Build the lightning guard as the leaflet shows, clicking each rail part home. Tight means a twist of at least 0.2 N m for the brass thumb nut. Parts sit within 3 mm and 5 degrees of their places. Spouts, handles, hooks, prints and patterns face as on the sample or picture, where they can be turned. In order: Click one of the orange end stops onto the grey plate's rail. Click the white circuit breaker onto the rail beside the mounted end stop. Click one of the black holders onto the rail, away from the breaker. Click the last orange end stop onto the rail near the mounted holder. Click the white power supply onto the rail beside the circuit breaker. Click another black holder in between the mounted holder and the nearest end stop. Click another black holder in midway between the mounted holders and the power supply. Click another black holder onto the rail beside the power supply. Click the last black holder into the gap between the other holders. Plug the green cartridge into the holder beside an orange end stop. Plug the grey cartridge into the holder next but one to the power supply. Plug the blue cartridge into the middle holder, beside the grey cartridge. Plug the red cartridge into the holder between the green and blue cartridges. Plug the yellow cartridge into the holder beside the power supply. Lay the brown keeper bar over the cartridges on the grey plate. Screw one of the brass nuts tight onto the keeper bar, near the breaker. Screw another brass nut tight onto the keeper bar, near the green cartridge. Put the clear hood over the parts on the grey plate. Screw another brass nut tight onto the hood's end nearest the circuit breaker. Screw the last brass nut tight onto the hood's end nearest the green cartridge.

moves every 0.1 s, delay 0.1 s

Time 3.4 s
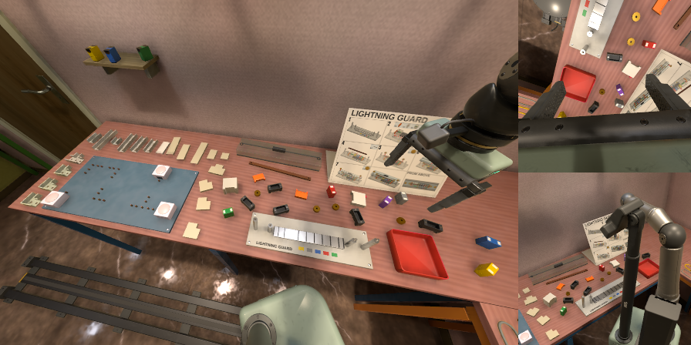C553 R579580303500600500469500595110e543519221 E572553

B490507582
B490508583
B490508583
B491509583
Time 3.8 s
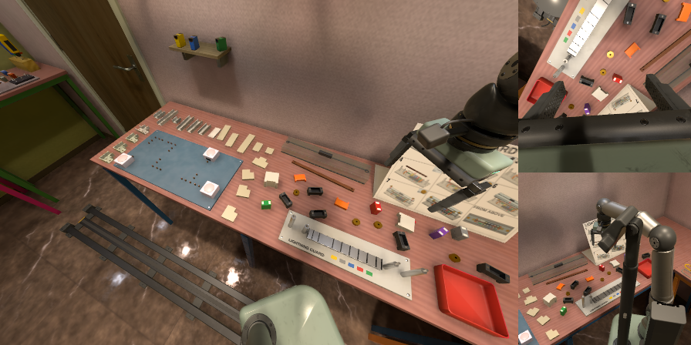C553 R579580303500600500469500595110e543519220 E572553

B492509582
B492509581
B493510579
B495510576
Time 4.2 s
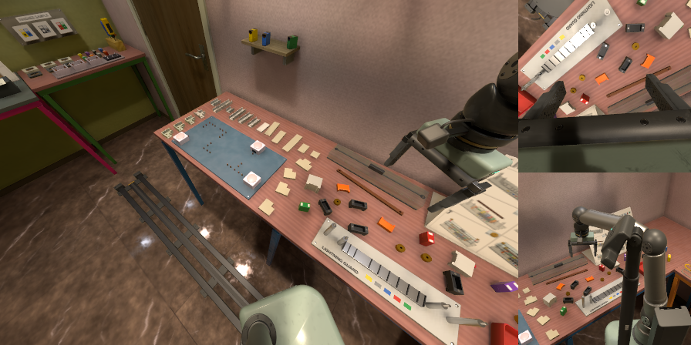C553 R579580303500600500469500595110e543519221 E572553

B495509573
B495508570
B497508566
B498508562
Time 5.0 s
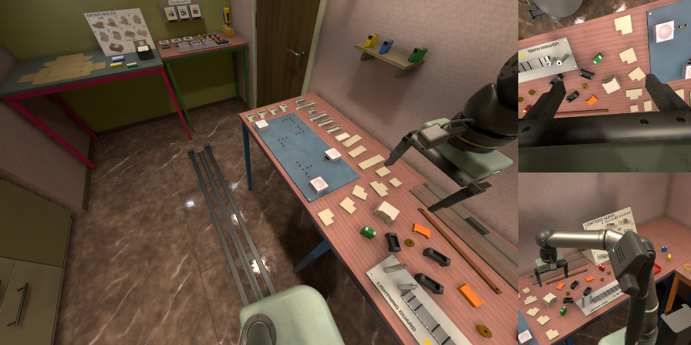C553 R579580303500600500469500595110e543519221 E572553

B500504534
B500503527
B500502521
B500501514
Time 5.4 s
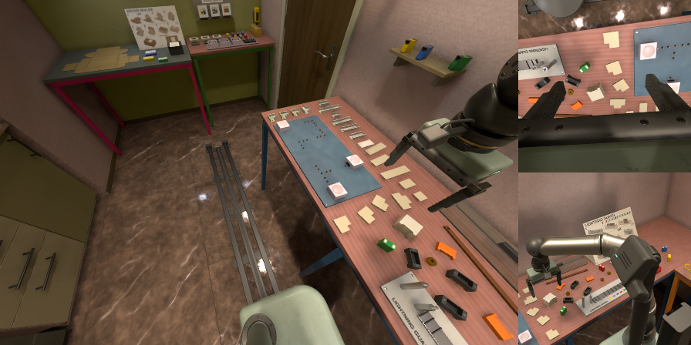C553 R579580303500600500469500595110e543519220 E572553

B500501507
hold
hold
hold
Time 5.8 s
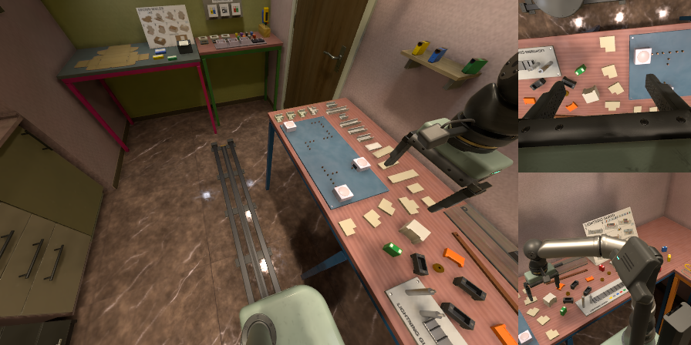C553 R579580303500600500469500595110e543519220 E572553

hold
hold
E494500
E475499
E447497
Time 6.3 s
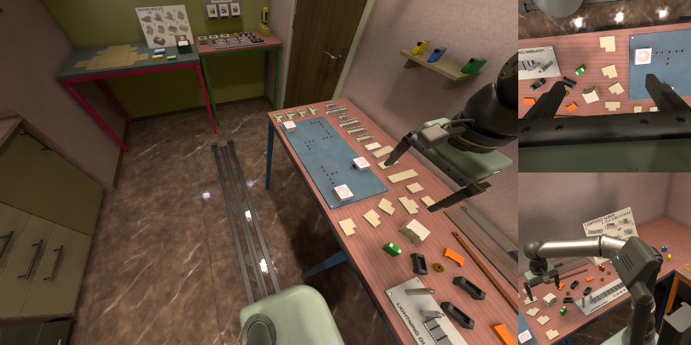C553 R579580304500600500468500595110e543519221 E572553

E416495
E387493
E365492
E350491
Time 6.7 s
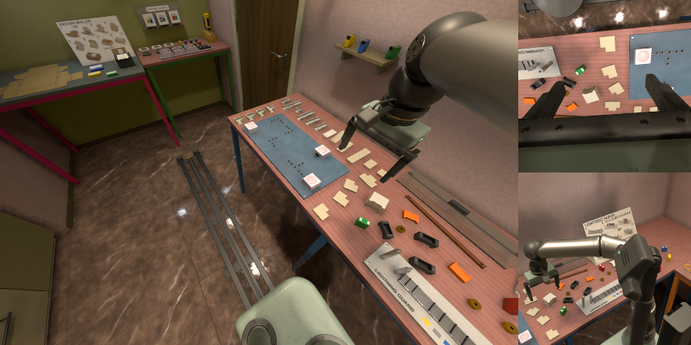C552 R554580325500600500441500581110e545519235 E554552

E344491
E347492
E360492
E381493
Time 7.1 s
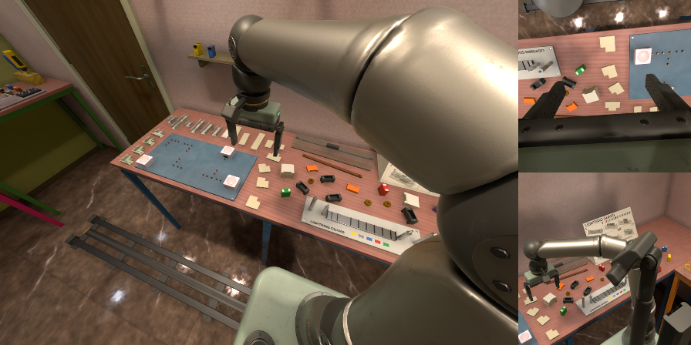C550 R486581339500600500404500527110e534520263 E516550

E410495
E443497
hold
hold
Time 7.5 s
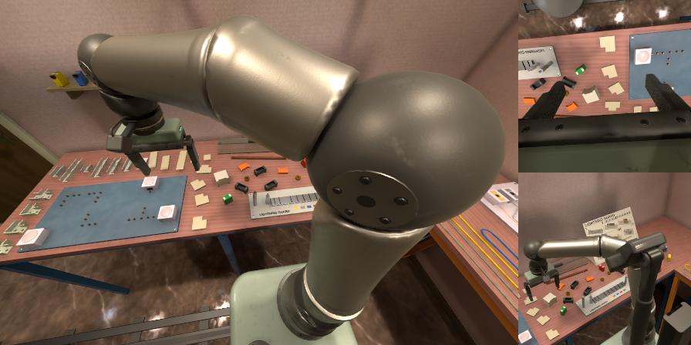C549 R444581324500600500401500486110e519520274 E492549

hold
hold
hold
hold
R503506507499499499460
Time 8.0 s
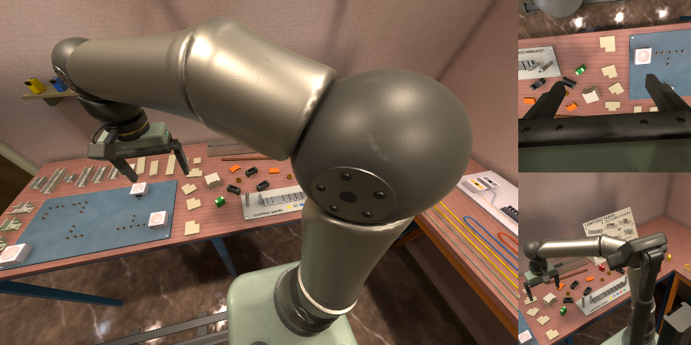C548 R438581320500600500402500479110e516521276 E488549

R507513516497497497460
R510521527494495496468
R513526534493494495500
R516529538493493494500
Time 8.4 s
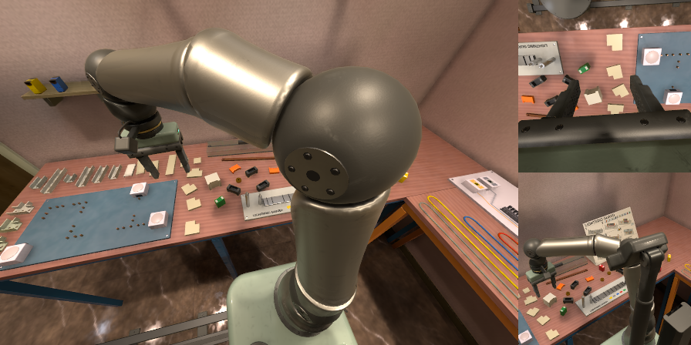C548 R441588329505600494404503474063e513521280 E488549

R516530539492492494500
R516531540491493495500
R516531540492493495500
R517531539492493495500
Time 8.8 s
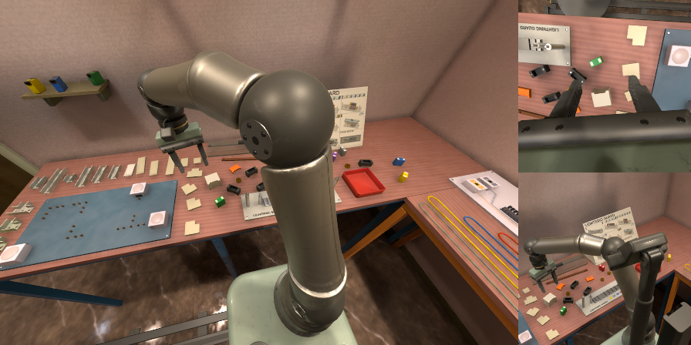C548 R448602346514597482408507463063e505526294 E488549

R516531540491493495500
R516531540491493495500
R516530540491493495500
R516530540491493496500
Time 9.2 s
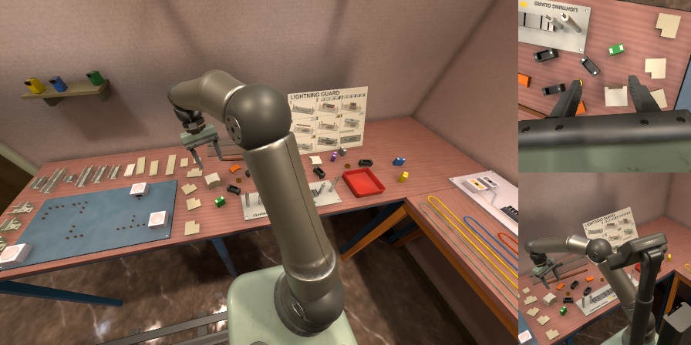C548 R455615364524593471413508452063e498536311 E488549

R516531540491493496500
R516530539491493496500
R516530539490493496500
R516531538490494497500
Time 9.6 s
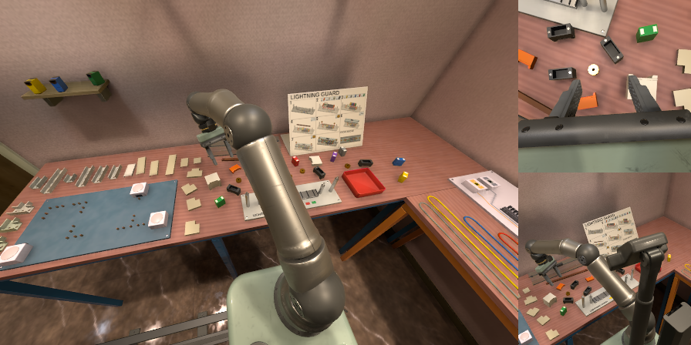C548 R462628382534586461419505442063e492553329 E488549

R514531534491494497500
R510526524493495497500
R505520513495497498500
R502510505
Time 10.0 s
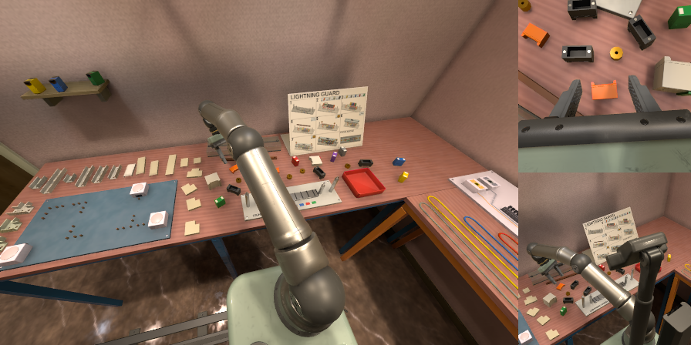C548 R467641394541579453424501435063e489577344 E488549

R501503501499499500500
hold
hold
R499512500
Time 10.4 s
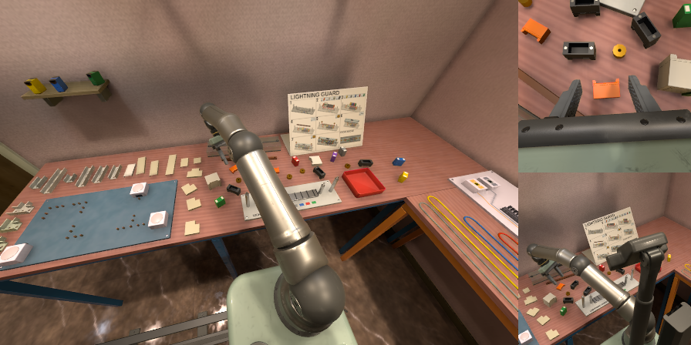C548 R468642395541578452425500434063e488581346 E488549

R499523500
R499528500500501500500
R500524500
R500518500
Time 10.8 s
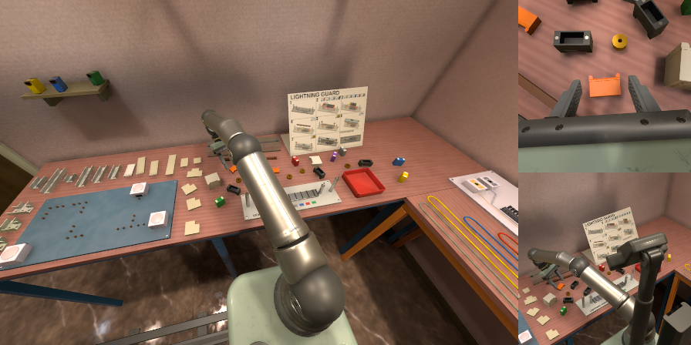C548 R467651395541578452424500435063e487584347 E488549

R500511500
hold
hold
R500500500500500500460
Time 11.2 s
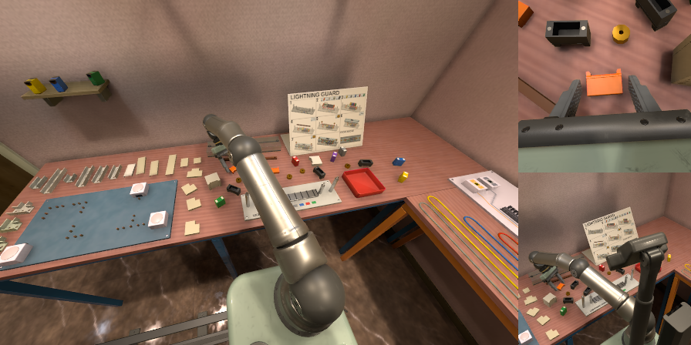C548 R468656395541578452424500435063e487587347 E488549

R500500500500500500460
R500500500500500500460
R500500500500500500490
R500500500500500500490
R500500500500500500490
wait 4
R500492500500499502500
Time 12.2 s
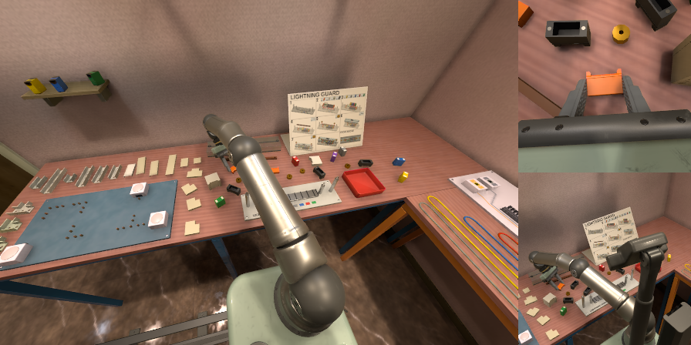C548 R468656395541578452424500435047e487587347 E488549

R500484500500498505500
R501480498500497510500
R503480495500496514500
R508481489501494516500
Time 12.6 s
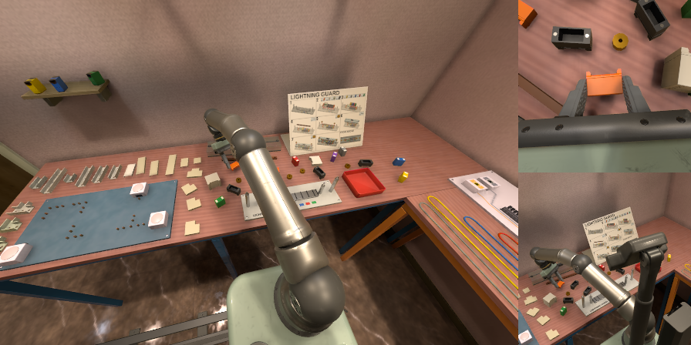C548 R468649394534582453427492432047e490580346 E488549

R512485484501494516500
R514489480501494516500
R516491479501493517500
R517491478502493517500
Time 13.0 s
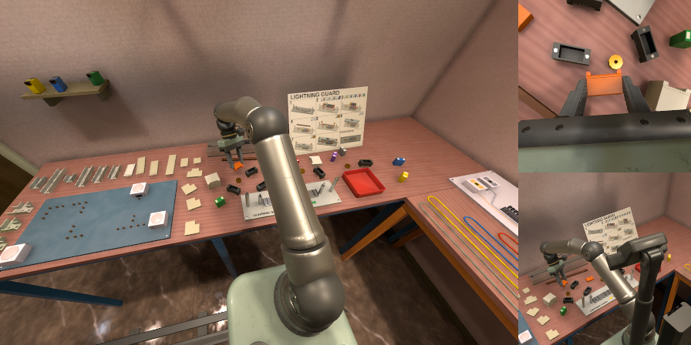C548 R473643387517589457438476425047e502560340 E488549

R518491477502494517500
R518491477502494516500
R518491478503493516500
R517492478504493516500
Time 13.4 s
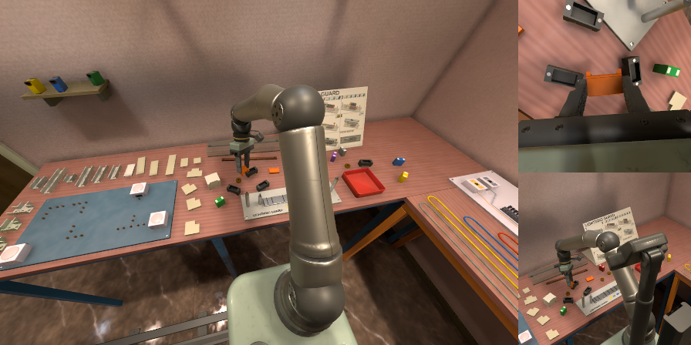C548 R481639377498592461454465418047e517544330 E488549

R518491477504493516500
R518491477504493516500
R518491478505493516500
R518491478505493515500
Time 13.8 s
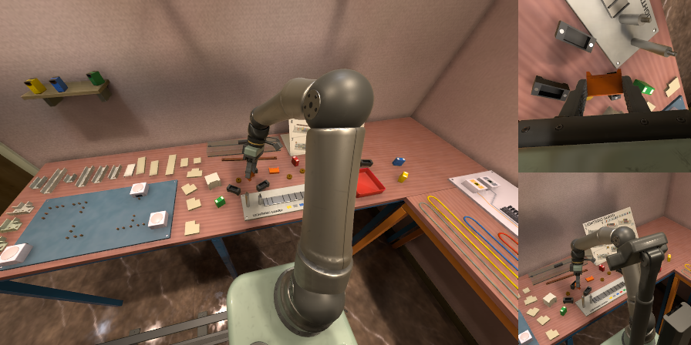C548 R489636367479592466473461412047e528534318 E488549

R518491477505493515500
R518491477506493515500
R517491478507493516500
R516494480507494516500
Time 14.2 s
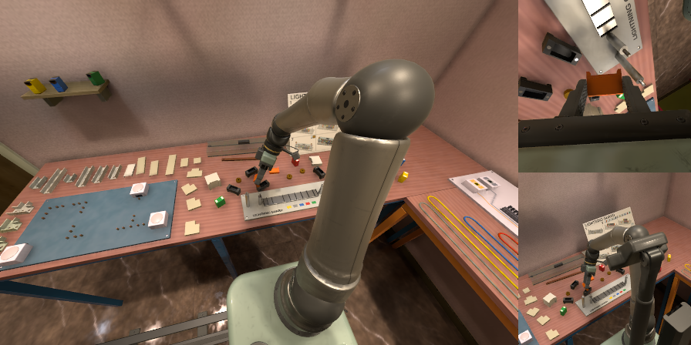C548 R496632358464588471488465407047e536527304 E488549

R514498482507494515500
R512502484508493514500
R510506487508494514500
R507512491508494515500
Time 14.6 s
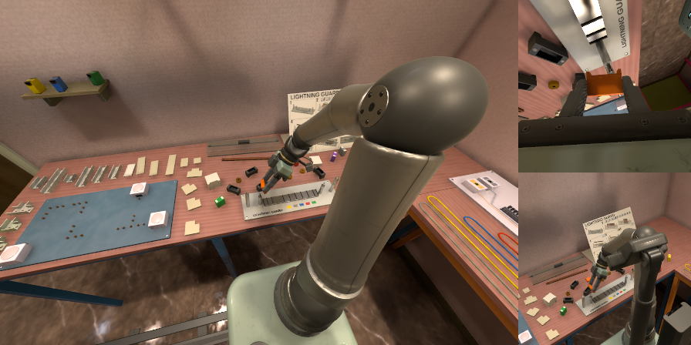C548 R503631350444580477506477403047e540524296 E488549

R505517493509494515500
R502521496509495514500
R500522498509496513500
R500519500507497510500
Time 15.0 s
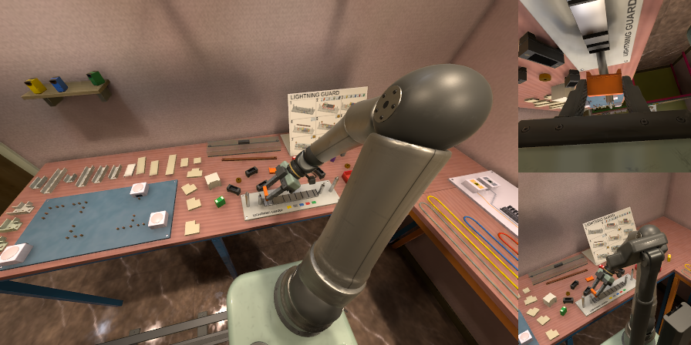C548 R505638347431570481517490402047e548527301 E488549

R500514500505498506500
R499508500503499503500
hold
hold
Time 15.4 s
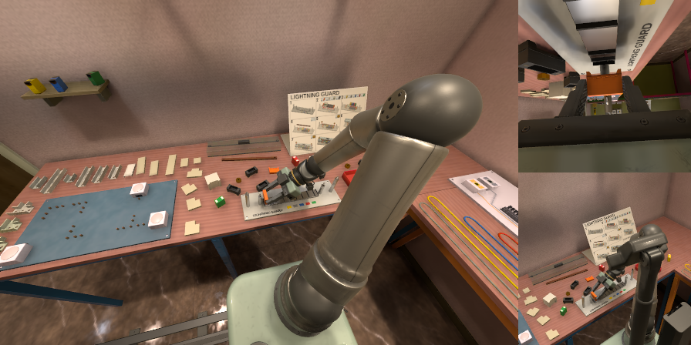C548 R504644347424563484521500402047e555532307 E488549

hold
R501506500500499500500
R502512500
R501512500
R500509499
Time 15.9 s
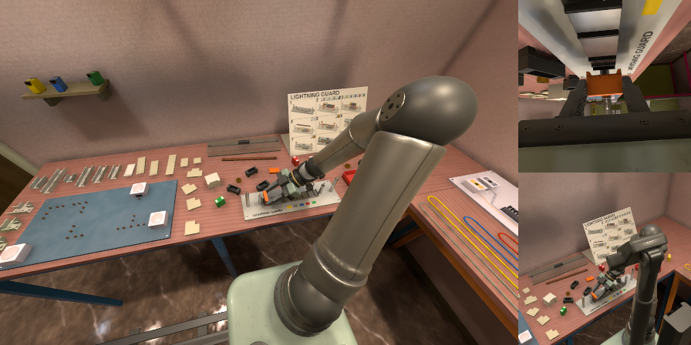C548 R505647347424563484521500402047e556533309 E488549

R499508500500500499500
R499508500
R498508500
R497511499
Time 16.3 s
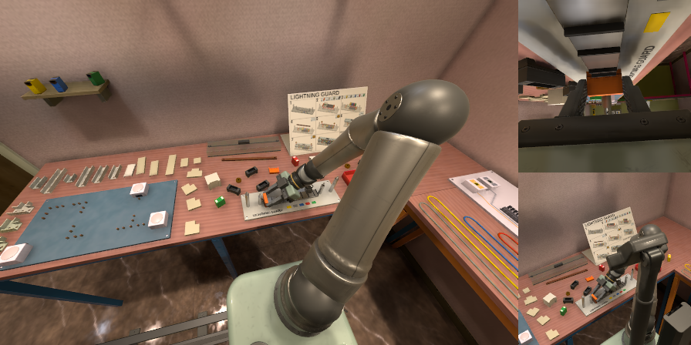C548 R504650347424563483521500402047e558535312 E488549

R497511499
hold
R498507500
R499503500
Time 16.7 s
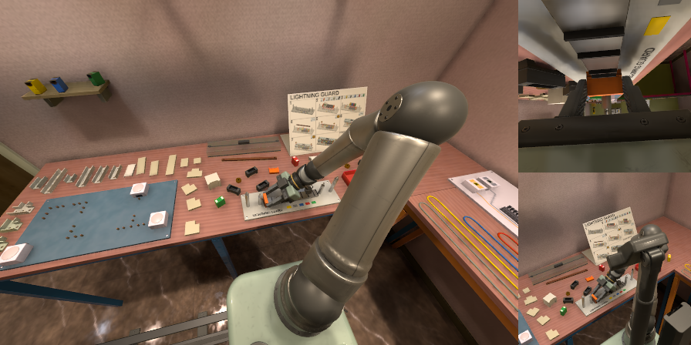C548 R504650347423562483521500402047e558536313 E488549

hold
R499502500
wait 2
R500501500
R501499500
hold
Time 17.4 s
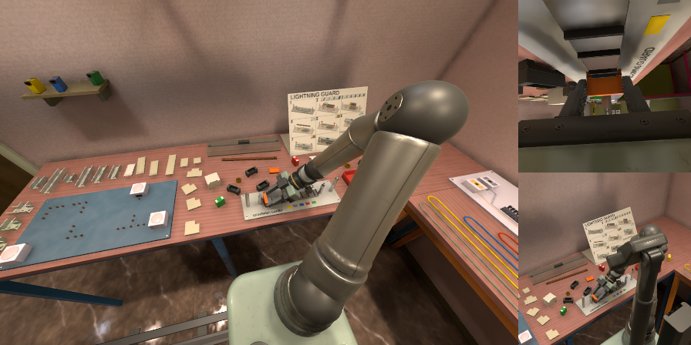C548 R505650347424562483521500402047e558535312 E488549

hold
R501499500500500499511
hold
hold
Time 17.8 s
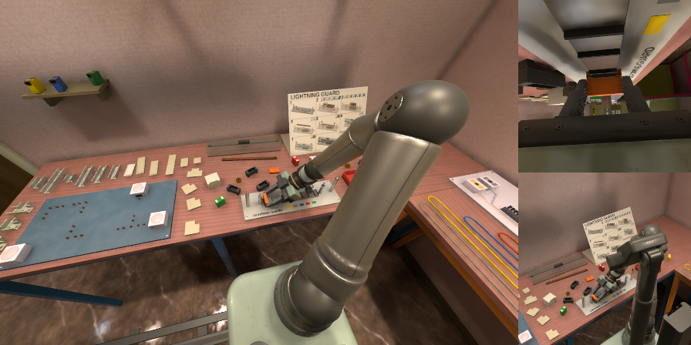C548 R505650347424562483521500402055e558535312 E488549

hold
R499495500
R499486500
R502475502
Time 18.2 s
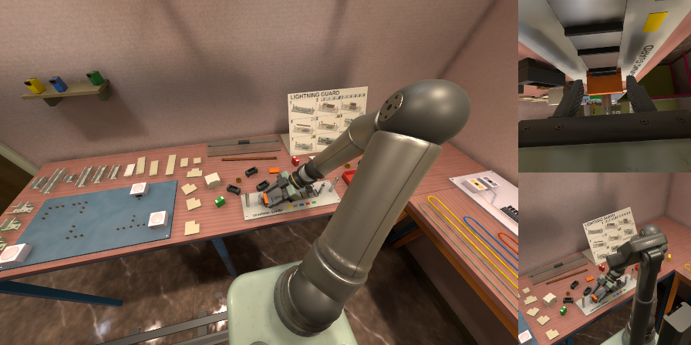C548 R505649347424563483521500402058e557534310 E488549

R507466507500501499500
R517469516500502498500
R529483527
R537495535500502499513
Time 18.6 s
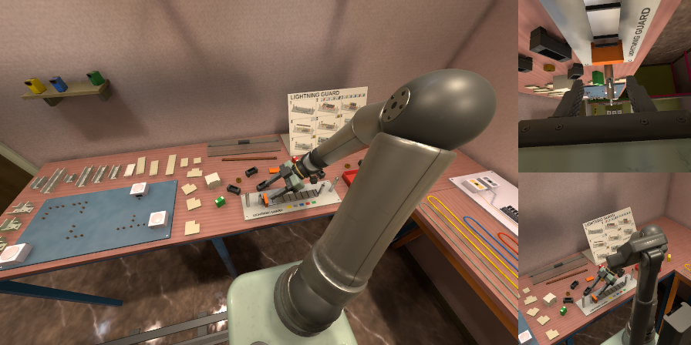C548 R509636351425565485520500402058e552529302 E488549

R539501538500502499500
R538502537501502498500
R538503538501502498500
R538502537500502499500
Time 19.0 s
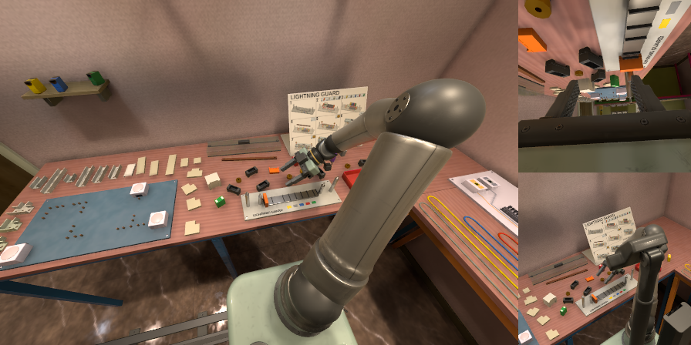C548 R525635366426566487517500402071e559534309 E488549

R539503537500502499500
R539503537501502498500
R538502537501502498500
R538502537500502498500
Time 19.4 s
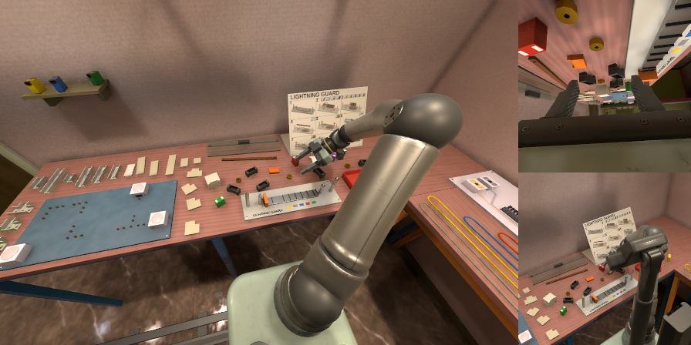C548 R542636383427568489515500401071e567544318 E488549

R538503537500502498500
R538504537501502499500
R536505536501502499500
R530508529501502499500
